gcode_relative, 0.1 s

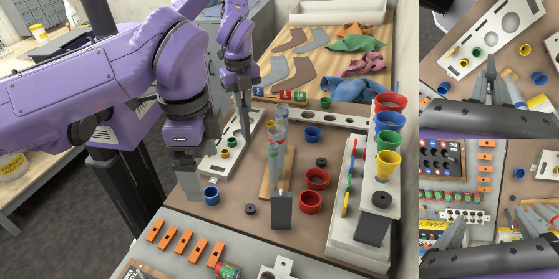R 412 -314 257, 0 0 -100, -13 99 0, 94. L 392 24 153, 0 -1 -100, 84 54 0, 15. Base. Camera 579 -599 583, -35 70 -63, 93 32 -16

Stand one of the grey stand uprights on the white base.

T2 G91 G1 X-1.5 Y14.1 Z1.2 A0.0 B0.0 C4.1 S8.8
